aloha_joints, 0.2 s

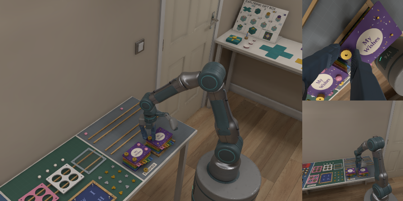R joints 4 15 119 -2 52 -98, 440 -36 882, -13 -1 -99, -99 -7 13, 30. Torso joints 58. Base. Camera 90 1227 2148, 22 -76 -61, -95 -31 4
[0.075, 0.268, 2.083, -0.027, 0.913, -1.702, 0.33, 0.058, 0.000, 0.000, 0.000]

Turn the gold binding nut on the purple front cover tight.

[0.052, 0.263, 2.092, -0.111, 0.888, -2.137, 0.33, 0.058, 0.000, 0.000, 0.000]
